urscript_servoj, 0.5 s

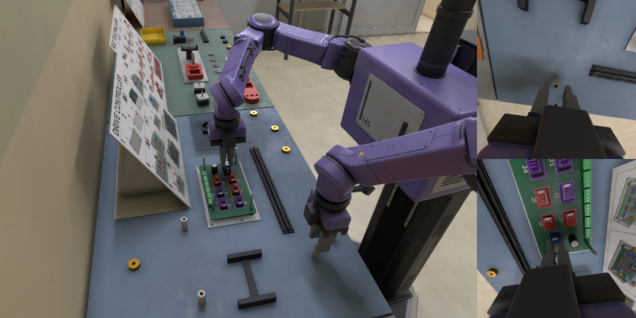R joints 101 47 76 108 -54 -99 6, 480 -167 56, 0 0 -100, 99 -10 0, 10. L joints 151 31 29 133 -42 -56 70, 366 165 64, 0 -1 -100, -10 -99 1, 30. Torso joints 656. Base. Camera 707 562 696, -26 -72 -64, -95 32 3
servoj([1.7625, 0.8210, 1.3301, 1.8816, -0.9481, -1.7239, 0.0980]) # right
rq_move(228) # right
servoj([2.6341, 0.5356, 0.5057, 2.3193, -0.7293, -0.9786, 1.2195]) # left
rq_move(174) # left
set_torso([0.656])
set_base([0.000, 0.000, 0.0000])

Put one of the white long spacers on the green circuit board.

servoj([1.7403, 0.8226, 1.3193, 1.8814, -0.9821, -1.6959, 0.0857]) # right
rq_move(255) # right
servoj([2.5724, 0.4951, 0.4781, 2.3149, -0.8116, -0.8915, 1.2309]) # left
set_base([0.000, 0.000, -0.0001])
